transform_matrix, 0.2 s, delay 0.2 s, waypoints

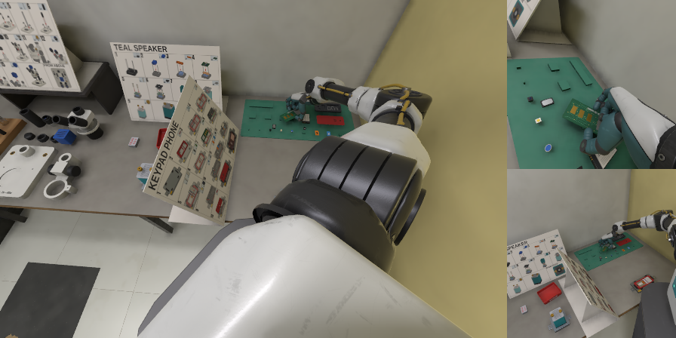R 323 -671 24, 8 17 -98, 94 -34 2, 24, tips 16 20 106, 16 74 108, 6 44 70, -10 40 62, -22 39 56. Base. Head -50 60. Camera 33 -58 684, 32 -38 -87, -76 -64 0
matrix: 0.330 0.941 0.078 0.323 0.926 -0.339 0.169 -0.671 0.185 0.017 -0.983 0.024; gripper: 0.024; thumb: 0.016 0.020 0.106; index: 0.016 0.074 0.108; middle: 0.006 0.044 0.070; ring: -0.010 0.040 0.062; little: -0.022 0.039 0.056
base: 0.000 0.000 0.000
head: -0.871 1.046

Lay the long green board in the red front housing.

matrix: 0.078 0.996 0.034 0.309 0.980 -0.083 0.182 -0.647 0.184 0.019 -0.983 0.024; gripper: 0.023; thumb: 0.017 0.020 0.107; index: 0.017 0.072 0.107; ring: -0.010 0.040 0.063; little: -0.021 0.039 0.057
base: 0.000 0.000 0.001
head: -0.871 1.045
